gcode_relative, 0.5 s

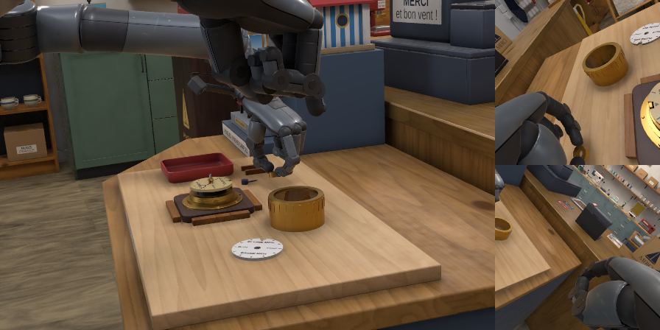R 517 -193 1085, 8 3 -100, 92 37 8, 0, tips 35 77 95, 30 110 120, 6 40 65, -13 38 60. L 668 332 886, -2 0 -100, -58 81 1, 5, tips 16 -30 108, 25 -58 109, 6 -45 64, -14 -43 57. Camera 383 -698 1195, 22 94 -26, 97 -24 -7

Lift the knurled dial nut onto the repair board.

T1 G91 G1 X0.1 Y0.1 Z0.0
T2 G91 G1 X-0.1 Y0.0 Z-24.5 A0.0 B0.0 C0.0 S0.0
T2 M100 (thumb) 0.9 3.7 0.9
T2 M100 (index) 1.0 -2.4 2.0
